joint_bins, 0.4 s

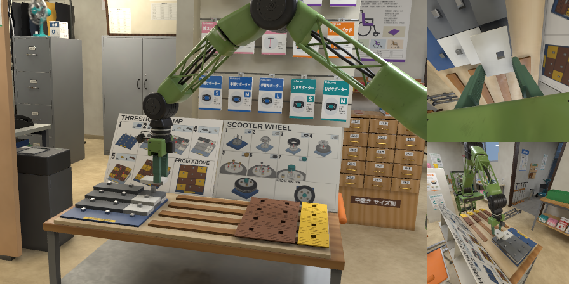R joints 10 51 83 1 46 -12, 973 -165 96, 0 1 -100, 2 -100 -1, 55. Torso joints 586. Base. Camera 491 1097 478, 23 -95 -19, -97 -24 3

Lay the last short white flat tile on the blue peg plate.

129 132 123 128 129 127 110 128 128 128 128
